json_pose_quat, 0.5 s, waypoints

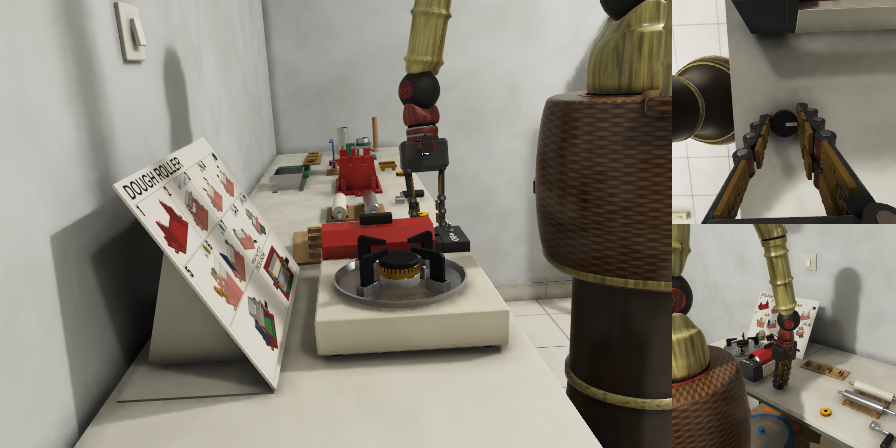R 385 186 40, -10 18 -98, 90 44 -1, 32. Base. Camera 58 1249 371, 43 -86 -27, -90 -43 -7
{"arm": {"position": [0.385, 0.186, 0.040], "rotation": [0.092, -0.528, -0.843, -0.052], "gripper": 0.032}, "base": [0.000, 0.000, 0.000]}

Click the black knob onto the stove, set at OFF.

{"arm": {"position": [0.367, 0.215, 0.121], "rotation": [0.102, -0.260, -0.960, -0.023], "gripper": 0.000}}
